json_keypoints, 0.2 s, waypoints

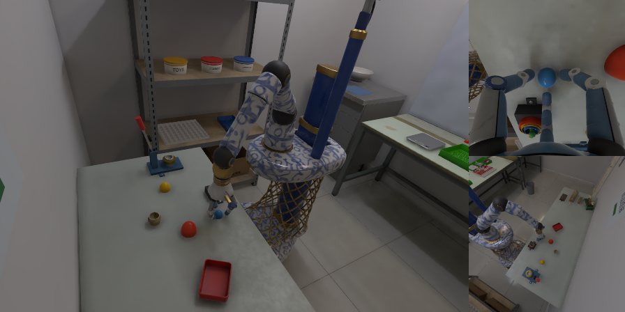R 477 229 804, 0 0 -100, 86 -52 0, 46, tips 0 -31 147, 27 15 146, -27 15 146. Base. Camera 808 829 1527, -43 -71 -56, -88 46 11
{"arm": {"points": [477.4, 229.6, 924.1, 449.3, 246.5, 804.1, 505.7, 212.4, 804.1], "thumb": [0.0, -31.1, 146.9], "index": [26.6, 15.5, 146.2], "middle": [-26.7, 15.4, 146.1]}, "base": [0.0, 0.0, 0.000]}

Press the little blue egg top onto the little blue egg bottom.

{"arm": {"points": [477.5, 229.4, 918.1, 449.5, 246.6, 798.0, 506.2, 212.4, 798.2], "index": [27.1, 15.9, 146.6], "middle": [-27.0, 15.7, 146.0]}, "base": [-0.1, 0.0, 0.000]}
